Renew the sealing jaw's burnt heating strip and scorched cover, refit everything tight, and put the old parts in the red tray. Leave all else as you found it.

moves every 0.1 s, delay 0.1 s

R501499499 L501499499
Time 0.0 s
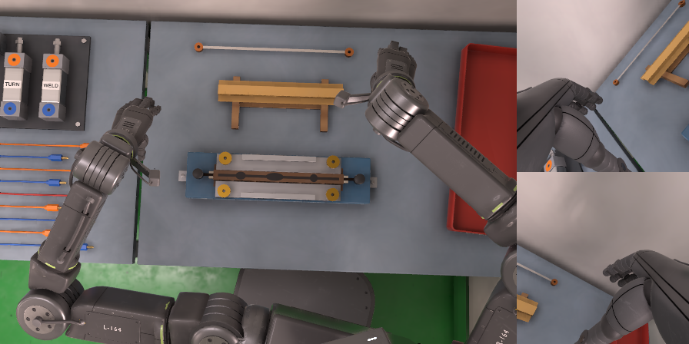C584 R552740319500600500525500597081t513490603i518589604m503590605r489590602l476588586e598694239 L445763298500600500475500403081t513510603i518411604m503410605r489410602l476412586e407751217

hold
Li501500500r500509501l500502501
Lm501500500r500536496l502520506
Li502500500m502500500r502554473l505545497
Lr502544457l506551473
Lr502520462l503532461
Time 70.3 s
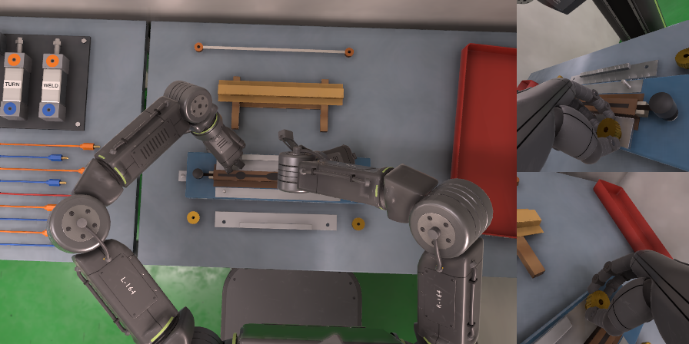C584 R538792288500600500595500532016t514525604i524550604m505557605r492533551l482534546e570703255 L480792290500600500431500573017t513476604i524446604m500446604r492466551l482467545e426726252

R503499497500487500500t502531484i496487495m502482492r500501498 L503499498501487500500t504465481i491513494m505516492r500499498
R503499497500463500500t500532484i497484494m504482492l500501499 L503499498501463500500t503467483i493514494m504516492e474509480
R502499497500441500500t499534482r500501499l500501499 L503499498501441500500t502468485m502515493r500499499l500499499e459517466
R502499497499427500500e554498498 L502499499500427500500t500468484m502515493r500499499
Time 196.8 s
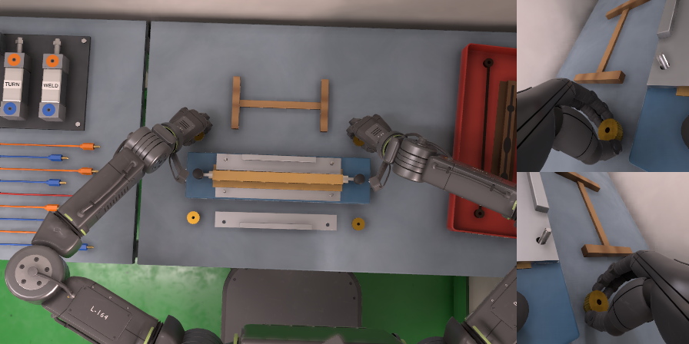C584 R555803301500600500438500579021t513522604i520556605m505557605r492533549l482534544e629734246 L464803305500600500433500426022t513479605i520444605m506445605r492467550l482467545e405739231

R499484499500497500500 L502483498500497500500
R497471497500492500500e500483496 L503470496500491500500r500499499e498488495
R494462494501481500500 L506462492500478500500l500499499
R489459489500467500500r499501499l500500499 L511460487500462501500
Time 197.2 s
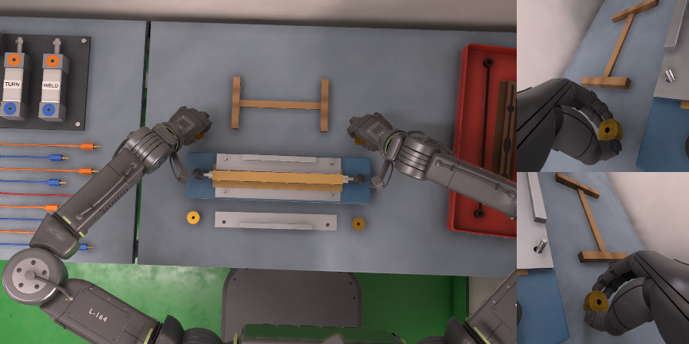C584 R554797301500600500434500575021t513522604i520556605m505557605r492534548l482535543e630731245 L465797304500600500437500422022t513479604i520444606m506445605r492465548l482466544e405738230

R485464486500455500500 L515464484500448501500t500488497i499506498m499507498r499499499
R482470484500447500500 L518469483501438500500l500499500
R480478483500443501500 L520477483501434500500e526473533
R480487483500441501500 L521485482502432500500e544456544
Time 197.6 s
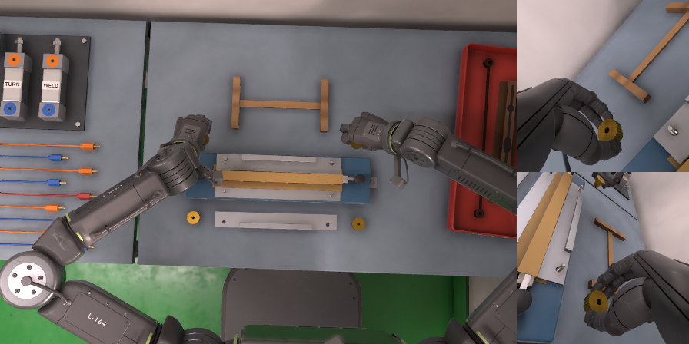C584 R550786297501600500407501536021t513522604i520556605m505557605r491535547l482535543e629729245 L469786299500600498489498401021t513479604i520444605m505445606r491465547l482465543e405732230

R479494482499440501500 L521493481501431500500e567430547
R479498482499440501500 L519497480501431501500e586415541
R480499482500443501500 L516498481500433502500e595420531
R482501483500448501500e461500524 L513498482500439503500e590439521
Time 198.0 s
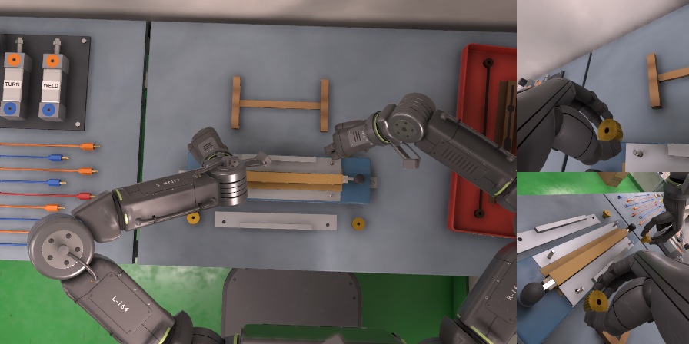C584 R543784292501600500405501470021t513522604i520556605m505557605r491535547l482535543e622735253 L477785293502600499560498420021t513479604i520444605m505446606r491464547l482465543e422714244

R486503487500460501500e466492518 L510501486500452502500e571462513
R491506492500475501500e476490512 L507506490500470501500e548480509
R495507496500487500500e486494506 L503508495500484501500e528492506
hold
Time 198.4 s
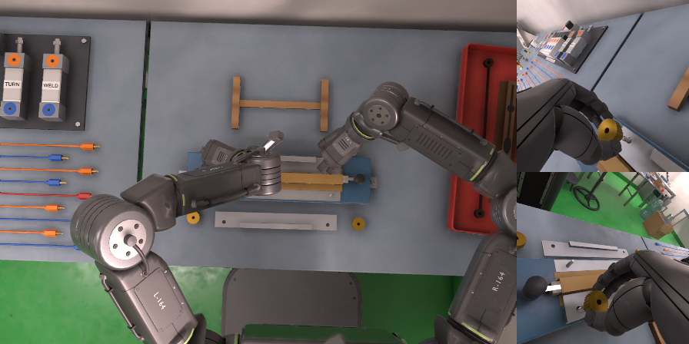C584 R539785288500600500426500433021t513522604i520556605m505557605r491535547l482535543e611734259 L480785289501600500591499460021t513479604i520444605m505446606r491464547l482465543e447698249

hold
hold
hold
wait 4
R501502499 L500503499e504500502
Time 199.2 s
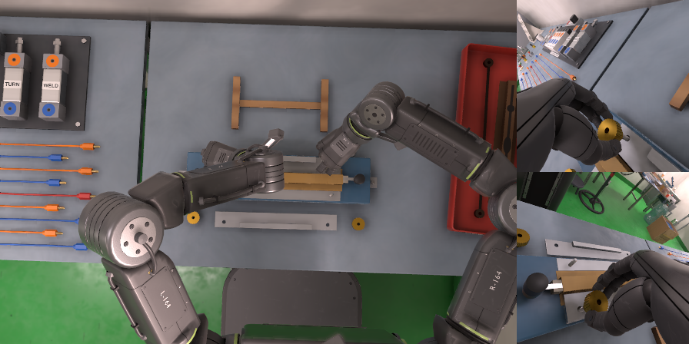C584 R538786288500600500428500431021t513522604i520556605m505557605r491535547l482535543e609734259 L480787289500600500593500463021t513479604i520444605m505446606r491464547l482465543e450697250

R501505499 L501506500e508499502
R500507499 L501507500e511498502
R500507499 L501506500e510497501
Le507498501
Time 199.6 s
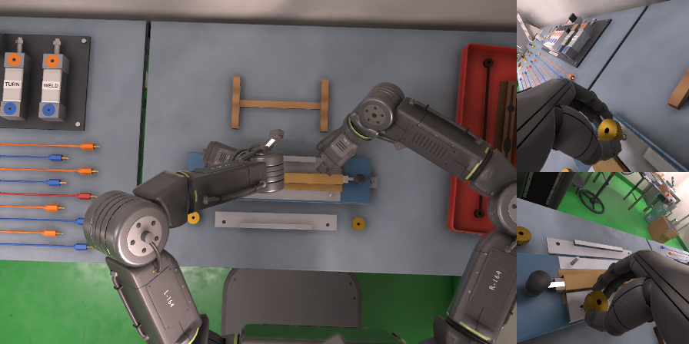C584 R538788288500600500428500431021t513522604i520556605m505557605r491535547l482535543e609734260 L480789289500600500593500463021t513479604i520444605m505446606r491464547l482465543e452697251

hold
L500500499
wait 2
R500504499 L500504499
R500508499t500509498i499494499m500496499r500501500 L500508499t500491498i500504499m500505498
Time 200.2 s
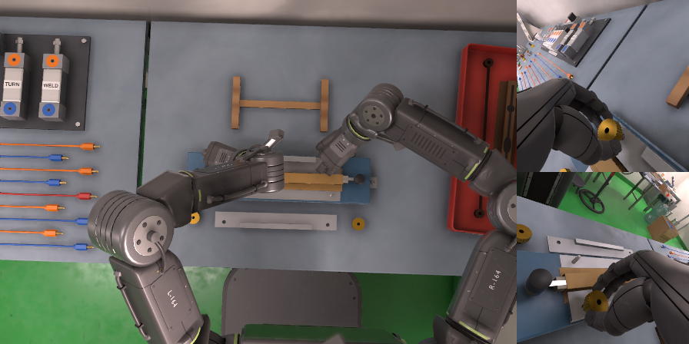C584 R538789288500600500428500431021t513522604i520556605m505557605r491535547l482535543e609735260 L480789289500600500593500463021t513479604i520444605m505446606r491464547l482465543e454696251

R500508499t500503500i500498500m500499500 L500508499t500497500i500501500m500502500
Rt500499500i500501500m500501500r500499500 Lt500501500i500499500m500499500
Rt500499500i500501500m500501500r500499500 Lt500501500
Rt500498500i500502500m500502500 Lt500502500i500498500m500498500
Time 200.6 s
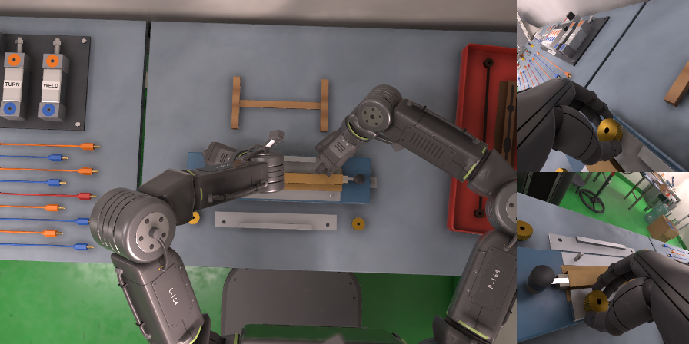C584 R538791288500600500428500431023t513521605i521557606m505558605r491535547l482535542e609736260 L480791289500600500593500463023t513480605i520444605m505445606r491464547l482465543e454697252

Lm500498500
hold
Lm500498500r500500501l500500501
Ri500501500m500499500r500500501l500500501 Lt500499500m500498500r500502503l500500502
Rr500498502l500499503 Lr500501505l500502504
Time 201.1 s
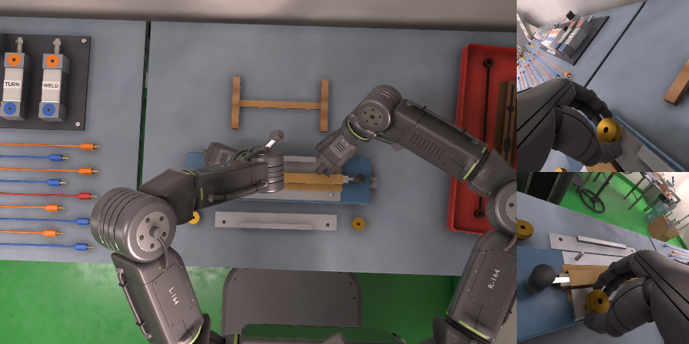C584 R538791288500600500428500431027t513520605i521559606m505559605r492535547l482535542e609736260 L480792289500600500593500463027t513482605i520442605m505442606r491464547l482465543e454698252

Rr500499505l501497503 Lm501499499r500501503l501503504
Rr500500503l501498504 Li500499500l501501504
Rr500500502 Lr500500502l501501502
Rr500500501 Ll500500501
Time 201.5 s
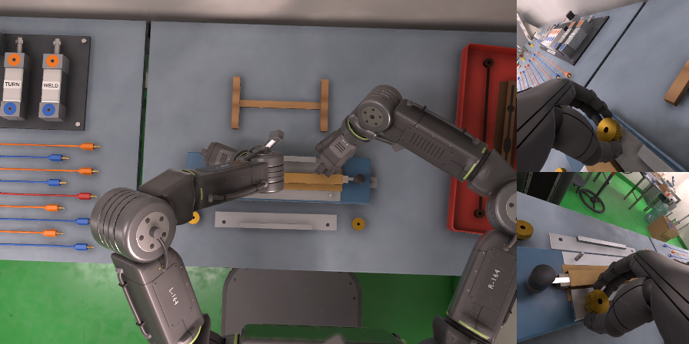C584 R538791288500600500428500431027t513520605i521560606m505559605r492533551l482533546e609736260 L480792289500600500593500463027t513481605i520441605m505441605r491466552l482467548e454698252

Rr500500501 Ll500500501
Rt500502500i499497500r500501504l500500503 L500499499t500495500i500505500m500505500r500500503l500500501
R500499499t501514497i498491498m500493498r500501503l500500502 L500498499t501487497i499506499m500505499r500500501
R499499499500514500500t503531488i498483495m499485494r500501500l500501500 L501497499500514500500t503470489i498514496m499513495r500500499l501499498
R499499499500537500500t505540478i497478491m499479490r500500498l501500498e524491486 L500498499500537500500t506457476i497521491m499519490
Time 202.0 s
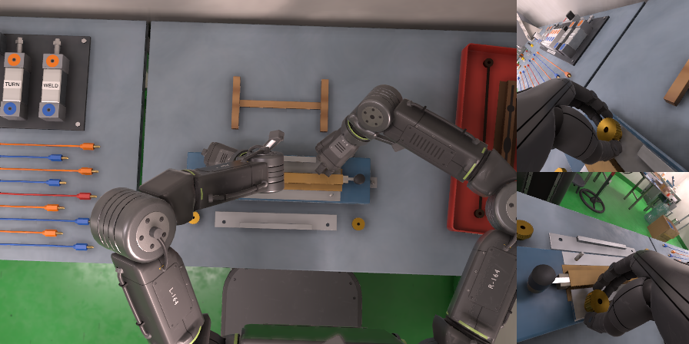C584 R538791288500600500428500431023t513522605i520557606m505558605r492534554l482533549e609736260 L480792289500600500593500463023t513479605i520443605m506444605r491466555l482467550e454698252

R499498499500560500500t505537480m499481491l501500498 L500498499500559499500r500500498e448507484
R499498499500573500500t505535482i497480492m499482492r500500498l501500498 L500498498500573499500t505459477i498522491m499519491r500500498l500500498e416531479
R499498499500570501500t504532485i498481493m499483493r500500498l500500498 L500498499501571499500t504462480i498520492m498518492r500500498e406550476
R499498499500558502500t503527488i498484495m500486495r500500498 L500498499502559499500t503468485i497516495m499515494r500500498l500500498e418554474
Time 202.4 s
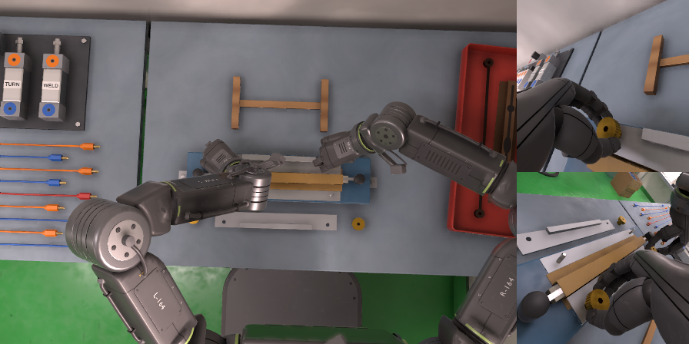C584 R539791288502600500402502478019t513524604i520556605m505556605r492534552l483533547e618731254 L481792289500600499561499421019t513476604i521444605m506444604r491466552l482466547e441700248

R499498499500547502500t502522492i497488497m500490497r500500498l500500498 L500498500502547500500t503475490i495512496m500512495r500500498e437550475
R499498499500540502500t501517495i497492498m499493498r500500498 L500498500501540500500t502482494i497509497m501508497r500500498l500499498e450544475
R500498499500538501500t501512497i498495499m500496499r500500498l500501498e463440490 L500498500501537500500t501488496i499506498m501505498r500499498e460540476
R500499498500536500500t500509498i499496499m500498499r500501498e473462494 L499498499501536499500t500491498i499505499m501504499r500499498l500499498e468536476
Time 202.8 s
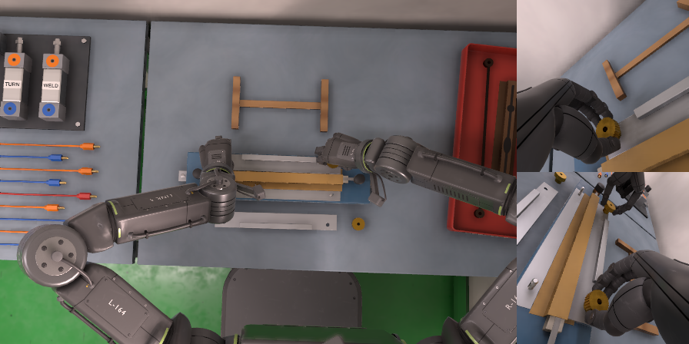C584 R538791288501600500407501537021t513522605i520555605m505555605r492534550l482533545e618714248 L481792289500600499505499400020t513477604i520444605m504444605r491466550l482466545e417716240

R500499498500535500500t500507498i500497499m500499499e495495500 L500498499501535499500e474533478
R500499499500535501500t501508498l500501500e510520506 L500498499501535500500t500485496i499508498m500507498r500499499e479528481
R501498500501536501500t503512497i499495498m500495498r499501500 L501499499500536500500t501477492i498513496m500511495
R501498500501543501500t505519495i498491498m500491497 L500499499500542500500r500499499
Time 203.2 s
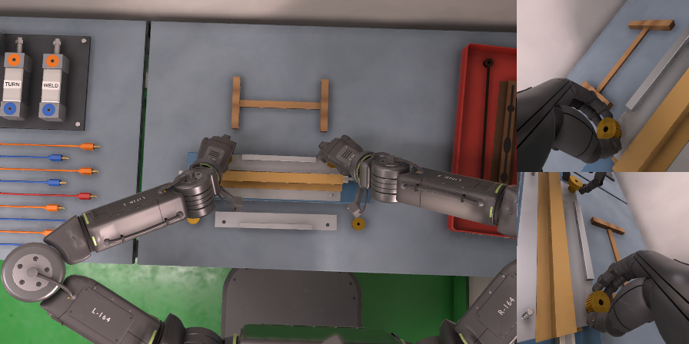C584 R538791287501600499429501570022t510522604i520556605m505557605r492535548l482534544e613707247 L480791289500600500465500406021t513478605i520443605m505444605r492465548l482465543e408727232

R500498500501553500500t505527490i498486496m500486495 L500499499500551500500m500511496e494513495
R500498500501562500500t505530487i498483495m499485494 L500498499501560500500e498519503
R499499500501568500500t504528489i498485495m499487495r500501499l500500499e445491521 L500499499501568499500
R499499499501572500500t504524491i497488496m499489496e426476514 L500499499501573498500
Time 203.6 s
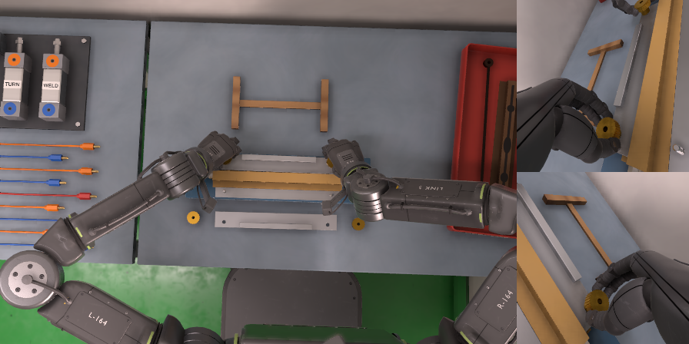C584 R538791288500600499476501597020t512523604i521555606m505556605r491535548l482535544e610711252 L480792289499600499422498437020t513477604i520444605m505444605r492464547l482465543e405732230

R500499500501576499500t503520493i497490497m500492497e416471507 L501498499500577498500t500480493
R501499499500576499500t503515495i498493498m501494498e414472499 L501498499500577498500
R500498499500571499500t502511497i499495499m501496499e425482496 L502498498499572498500e536503544
R500498499500565499500t502510498i499496499m500497499 L502498498499565498500e540490541
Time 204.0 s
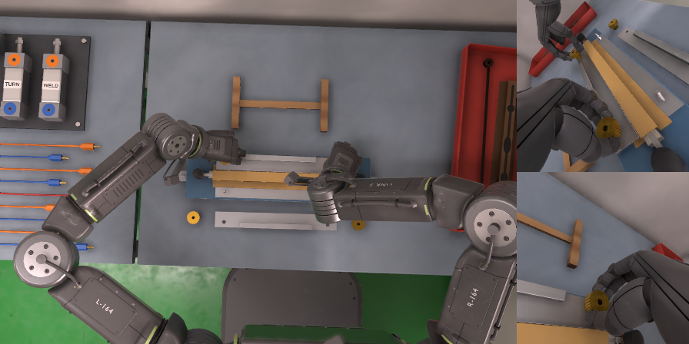C584 R538791288499600499555501584021t512522604i520555605m505556605r491536547l481535543e586703255 L480792290499600501401499514020t513476604i520443605m505443605r492464547l482465543e411736239

R500498499500552499500t501506499i499498499m500498499e462504501 L502498498499552499500t500489497i499507498m500507498e539476534
R500499498500533500500t500501500i500499500m500499500 L502498498500533500500t501499500i500501500m500501500
R500499498500517500500t501500500i500501500m500500499 L501498498500516501500t501500500i500498500m500499500
R500499498500506500500t501499500i500501500m500501500 Lt500500499i500497500m500498500
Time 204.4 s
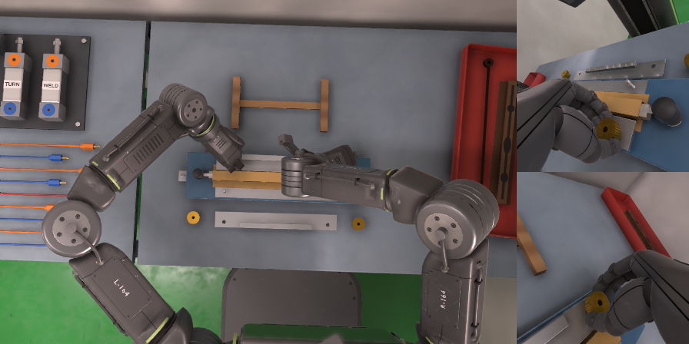C584 R538791288500600500593500536023t511521605i520556606m505557605r491536547l481535543e571702255 L480792290501600500428501569022t513478605i520444605m505444605r492464547l482465543e422731250

Rt501498500i500502500m500502500 Lt500500499i500497500m500497500
Rt501497500i500502500m500502500 Lt500501500i500497500m500497500
Rt500494500i500506500m500506500r500500501l500500501 L501499499t500506500i500495500m500494500r500501502l500501502
Rt500496500m500505500r500498505l500499503 Lt500506500i500497500m500496500r500502505l500501503
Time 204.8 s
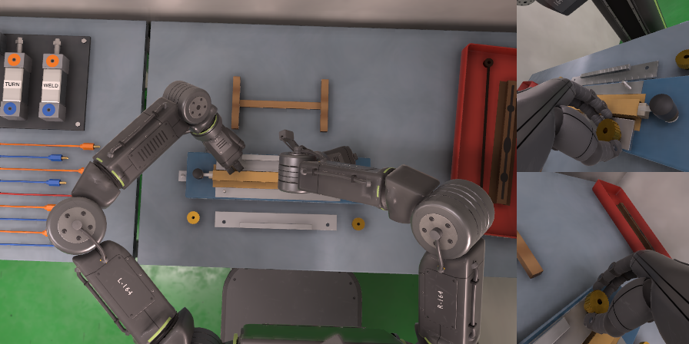C584 R538791288500600500595500531027t512519605i521559606m505559605r491536547l481535543e570702255 L480791289501600500431501573027t513480604i520440605m505440606r492464547l482465543e423730251

Rm500503500r500499503l501498504 Lt500504500r500500504l501502503
Ri499501500r500497504l501499504 Lt500501500m501500500r500500502l501501504
Rr500498503 Lr500500502
Rl500500502 Ll500500503
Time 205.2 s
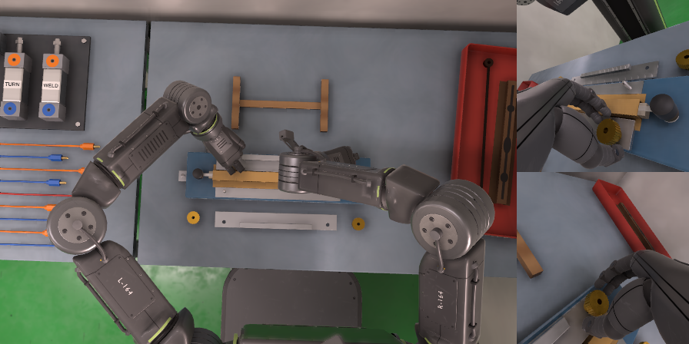C584 R538791288500600500595500531036t512515605i520564606m505564605r491534551l482533547e570702255 L480791289501600500431501573036t513485604i520437605m505436606r492465551l482467547e424730251

R501499499500489500500r500500502 L501499499500489500500r500500502
R501499499500466500500l500500501e512489493 L501499499500466500500r500500502e481496482
R501499499500443500500 L500499499500443500500e466500467
R501498498500428500500r500501501l501500501e549493494 L500498498500429500500
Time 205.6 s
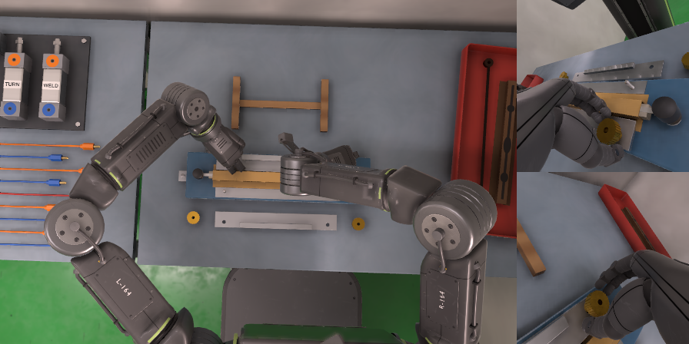C584 R538791288500600500591500542036t512515605i520564606m505564605r491533554l482533549e571701254 L480792290500600500423501564035t513485604i520437605m506437606r492465554l482467549e421730250

R501498497500424500500e568506499 L500498498500424500500r500501501e462503455
R501499498500426501500e576516499 L502498499500425499500
R501500498501429501500e579526497 L503498500501429498500
R501500498501433501500e576532494 L503498498501434498500e486494476
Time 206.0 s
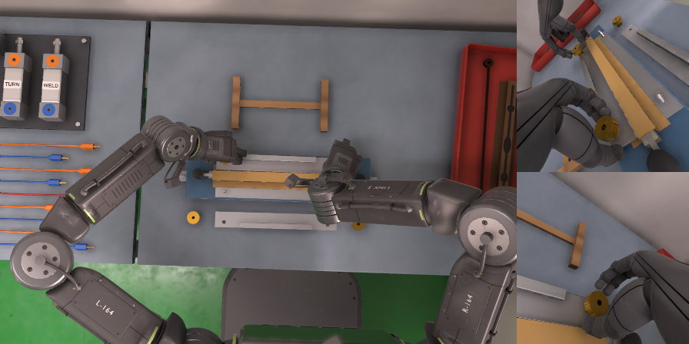C584 R538791288500600499531501595036t512515605i520564606m505564605r492534555l482533550e589700253 L480792289498600499401498488035t513485604i520437605m506437606r492466555l482467550e410729236

R501499498501436501500e570536491 L503497497501437498500e490506486
R501499499501440501500e559535489 L503497498501440498500e494519497
R502500500501443501500e543525488 L502497501502442499500
R502500500500445501500 L501497502502444499500
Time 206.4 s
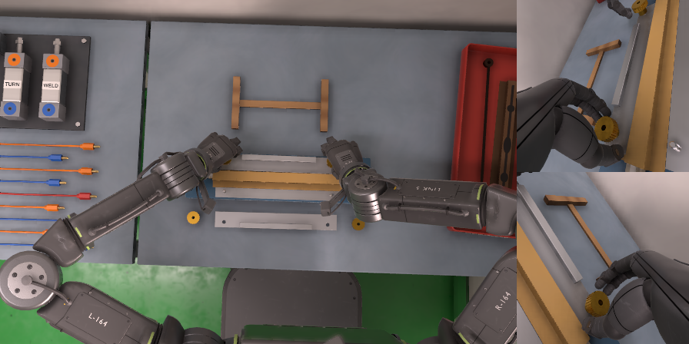C584 R538791287501600499459501591036t512515605i520564606m505564605r492534555l482533550e612710250 L480792288499600498433498425035t513485604i520437605m506437606r492466555l482467550e406730230

R502499501501447501500e517513494 L501498502502446499500
R500498502501450502500e521535501 L500498501502447500500
R499498502501451503500e523560506 L500499500501449500500e531482535
R501499501500447502500 L502499500500446500500e543465539
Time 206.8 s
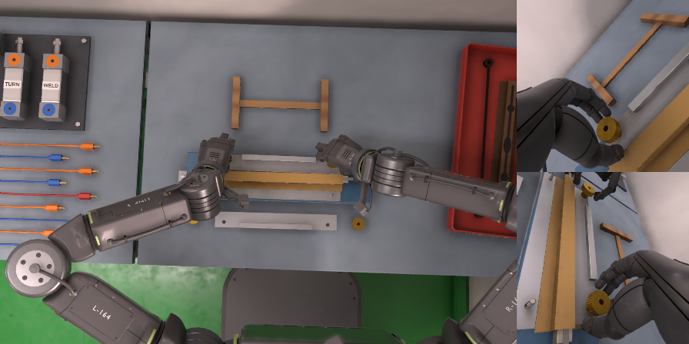C584 R538791287502600500414502552036t512515605i520564606m505564605r492534555l482533550e620716248 L480791289501600499489499401035t513485604i520437605m506437606r492466555l482467550e409731236

R502500500500438501500 L502500500499438501500e565441541
R501499499500429501500t500505500i500494500m500495500 L500499500499430502500t500496500i500504500m500505500e586427538
R500499498499423502500t500506500 L497498500500423503500t500495500i500505500m500506500e596430530
R499498498499430503500i500493500m500495500e457517527 L497496500501429503500i500505500m500506500e586446519
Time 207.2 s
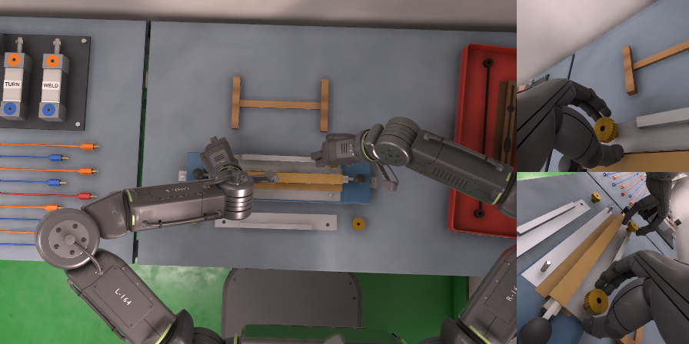C584 R538791288502600500401502489034t512516605i520562606m505563605r492534555l482533550e621734253 L481792289502600498552497414034t513484604i520438605m506438606r492466555l482467550e427716249

R499498498499452502500t500505500i500498500m500495500 L498496500501451503500t500496500i500505500m500500499e562467510
R499498498500475501500t501508498i500494498m500496498 L499496499t500496500i499500500e536481503
Rt503524491i499486495m500489495r500500498l500500498 Lt500496500i500499500e519488499
R500499498501507500500t505538481i498479492m499483492 L499498499500506500500t501488497i499507498m499508498r500500499e511487494
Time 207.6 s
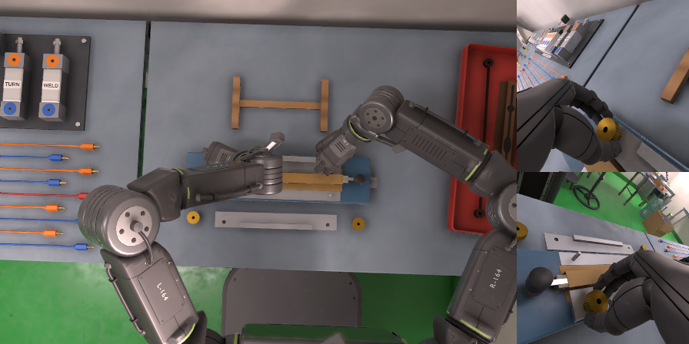C584 R538791288500600499426499433024t512521605i520558606m505557605r492534555l482533550e610738260 L481792290501600500592499461026t513480605i520443606m506440605r492466555l482467550e449702253

R500499499501532499500t505539479i497479492m499483492r500500497 L499499499500531500500t502477492i499513496m499514496r500500498l501500498
R500499498501555499500i496478492m499482492l501500498 L499499499500555500500t502475490i498513496m499514495r500500497e467495482
R500499498500571500500t507535482i496479492m501484493r500500498 L500499498500571500500t503471488i498513496m500513496e431520479
R499498498500574501500t507530486i498481493m501486494r500500498l500500498 L500499498501574499500t503468485i498515495m500514494r500500498l500500498e410544474
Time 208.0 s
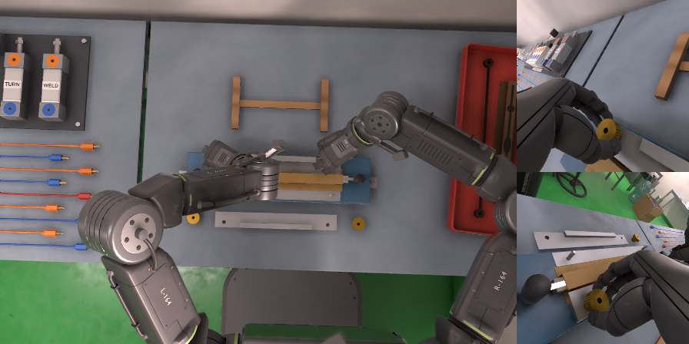C584 R539791288501600500411501454019t510525604i520557605m503555604r492534552l482533547e615737257 L481791290500600499579499439021t513478604i520445605m505444604r492466553l482467548e448698250

R499498499500569502500t506525490i499483495m502488496r500500498l500500498 L500499498501568499500t502467484i498517494m500516493r500500498e409561471
R499498498500561502500t505520493i498487496m500491497r500500498e501450484 L499499499502561499500r500500498l500500498e422563467
R499499497500556502500t503516495i498490497m501495498r500500498l500501498e495465491 L499499499502557500500r500500498l501499498e437561466
R499499496500555501500t503512497i498493498m500498499r500501498e498494499 L499499499502557500500t502472488i498516495m498515494r500500498e450557466
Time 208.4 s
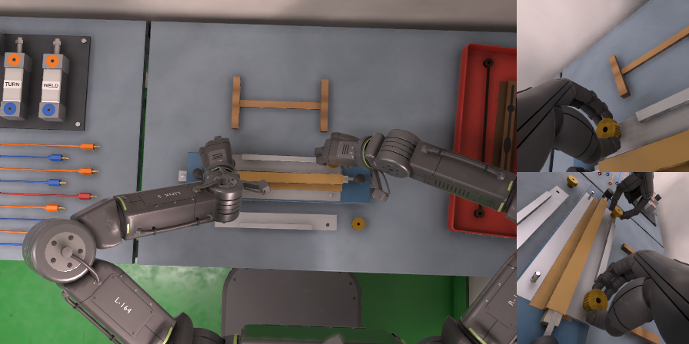C584 R538791288502600500405502531020t512523604i521556605m505555604r492533550l482533545e622724249 L481792289501600499514498401020t513476604i520444605m506443605r492467551l482467546e420713241

R499499497501558501500t503509498i498494499m500499500l500501498e496511507 L499499499501559500500t502476491i499513496m498513495r500500498l500499498e463546469
R499499499502562501500t505510497m500496499r500501499 L498499499501561499500t501481493i499510497m499511496r500499498
R500498500503565501500t505516495i498490497m500491497r500501499e472502520 L499499500501563499500t501484495i499509498m500509497e487523487
R499499500502566501500t505524491i497485495m500487495e455486522 L499499500501565498500t500487496i498508498m501508497l500499499e494524500
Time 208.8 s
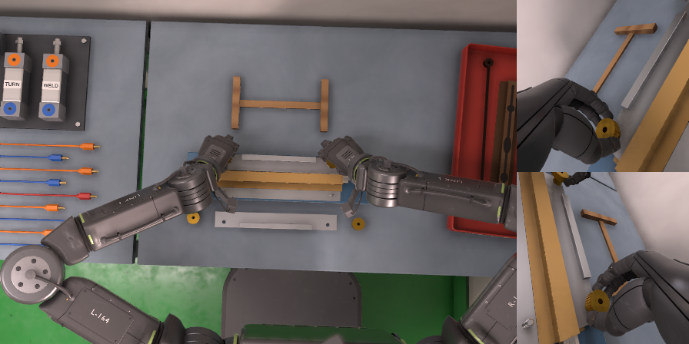C584 R538791287501600498442503581022t512523604i521557606m505558605r492534548l482535543e621723250 L481792289499600498450498414020t513476604i521444605m504443605r492466549l482466544e407728231

R499499500502568500500t504528488i497483494m500486494r500501499e435464520 L499499501501568498500t500485495m501510496r499499499
R499499499501571500500t504530487i497483494e417448512 L499499500500571498500t500483494i498510497
R500499499501574499500t505530487r499501500e402441502 L500499500500575497500t500478492i498513496m500512495
R501499499501576498500t505529488m500487495e401449493 L501499499500576497500t500475490i498515495m499514495r500499499
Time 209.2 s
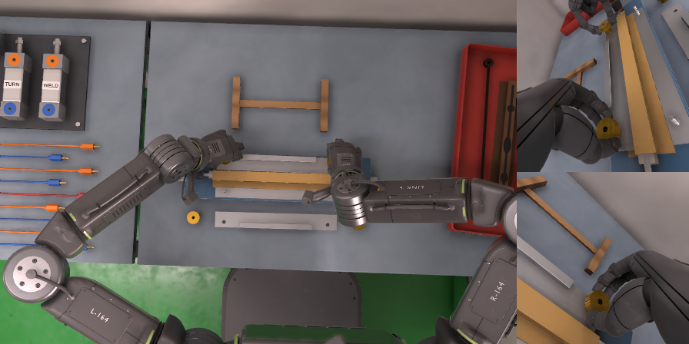C584 R538792288499600498514502599020t512523604i520555605m505556604r492535547l482535543e603714256 L480792289498600500404498471021t514476604i520443605m505443605r491465547l482465543e407735233

R501498500501572498500t505527489i498485495e414467491 L501499499499571497500t501472488i497517494m499516494e536502544
R501498500501566498500t505525490i498486495m500489496 L502499499499565498500m500516493e540492542
R501499499500554499500t503515496i499492498m500494498e459502500 L502498499499554499500t500483494i498510497m500510496e540476535
R501499499500534500500t501503500i499499500m500499500 L502498500500535500500t500497500i501501500m500502500
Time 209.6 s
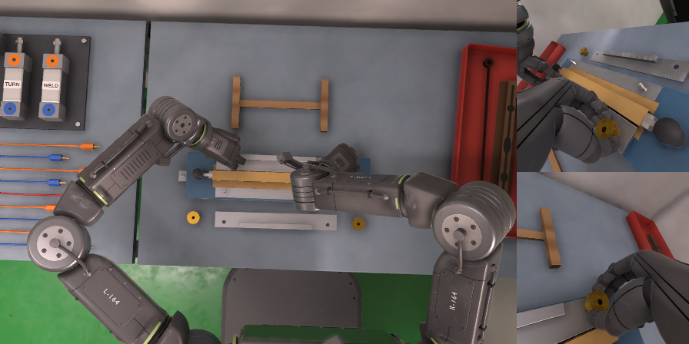C584 R538791288499600500581500558020t512523604i521555605m505556604r491536547l482535543e575701254 L480792289501600500413500549020t513476604i520444605m504443605r492464547l482465543e416736246

R501499499500517500500t501500500i499501500m500501500 Lt501500500i501498500m500499500
R500499498t501500500i499502500m500501500 L501498499500506501500t500501500i501498500m500498500
Rt501499500i500503500m500502500 Li500498500m500497500
Rt501498500i500503500m500502500 Lt499501499i500497500m500497500
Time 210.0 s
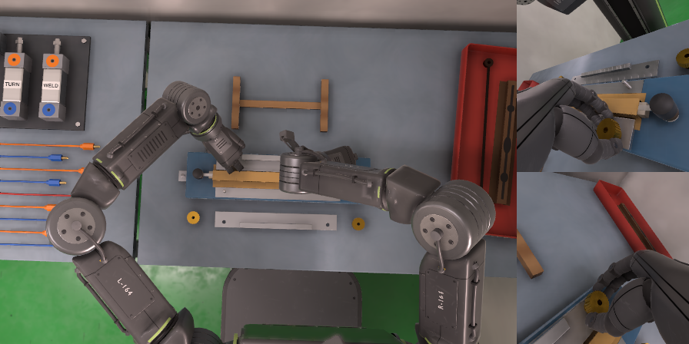C584 R538791288500600500595500532024t511521605i520557605m505558605r491536547l482535543e570702254 L480791290501600500431501573024t515479604i521442605m504442605r492464547l482465543e423731251

Rt501494500i500506500m500506500r500500501l500500501 Lt499505500i500495500m500495500r500501501l500501502
Ri500504500m500506500r501497503l500499502 Lt498506500i499496500m501497500r500502505l500501503
Rm500503500r500498505l500498505 Lr500501504l501502503
Rt500499500r500499503 Lt499502500l500501504
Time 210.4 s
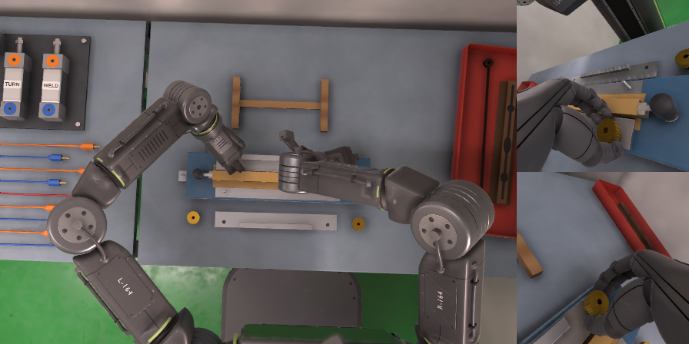C584 R538791288500600500595500531034t512516605i520562605m505563605r491535549l482534544e570702254 L480791289501600500432501573033t513483604i521438605m505437605r492466548l482466544e424730251

Rr500500502 Lr500500504
Rr500500502 Ll500500503
Rr500499502l501500501 Lr500500504
Rr500500502l501500501 Lr500500502
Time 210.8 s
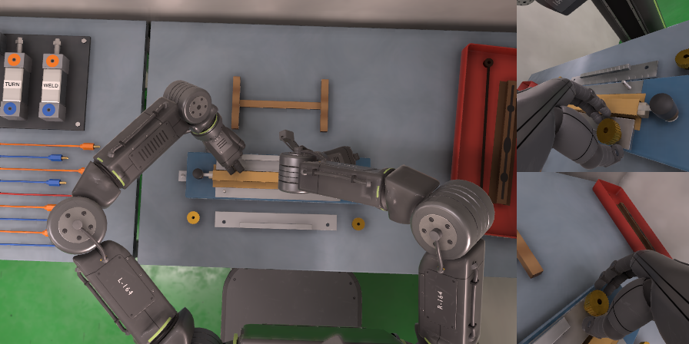C584 R538791288500600500595500531035t512515605i520563605m505564605r492534552l481533548e570702254 L480791289501600500432501573035t513485604i520437605m505437605r492466553l482467548e424730251

Rr500500502l501500501 Ll501500501
Rl500500501
R501499499500499500500l500500501 L501500499500498500500
R501499499500480500500l500500501 L501499499500480500500e489498490
R501499500500456500500 L501499499500456500500
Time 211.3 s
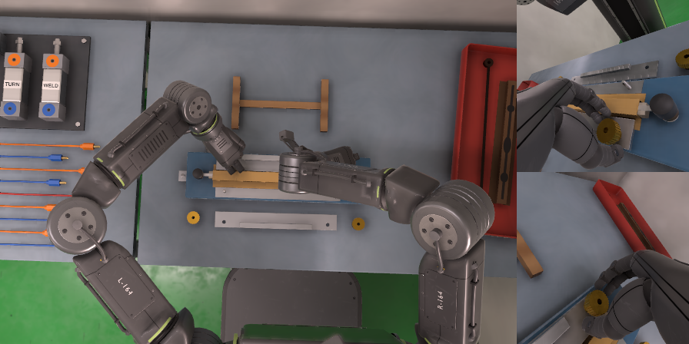C584 R538791288500600500595500532035t512515605i520563605m505564605r492533555l482533549e570702254 L480791290501600500431501572035t513485604i520437605m505437605r492466555l482467550e423730251

R501499499500435500500 L500498498500436500500
R500499497500426500500e559500498 L500498498500426500500
R500498497500425500500 L501498498500424499500e465501456
R500499497500427501500e578520498 L502498499500426499500
